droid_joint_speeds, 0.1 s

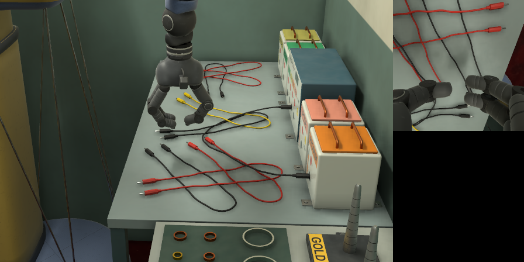R joints 96 71 -125 124 -61 -13 -50, 506 -436 101, -1 6 -100, -99 -14 0, 19, tips 0 -22 158, 15 20 160, -15 20 160. Torso joints 889. Base. Camera 604 -1704 682, -4 90 -43, 100 5 0

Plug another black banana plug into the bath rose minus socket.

[-0.19, -0.18, -0.04, 0.30, 0.01, -0.28, -0.83, 0.87, 0.000, 0.000, 0.000, 0.000, 0.000, 0.000, 0.000, 0.000, 0.000, 0.001, 0.000, 0.000, 0.00]
